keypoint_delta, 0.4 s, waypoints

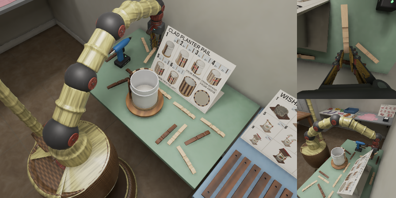R 47 940 1029, 1 100 1, -87 1 50, 19. Base. Camera 1001, 0 83 55, 100 0 0

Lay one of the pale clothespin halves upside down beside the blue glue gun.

R407410420508498536511498522 B500500500
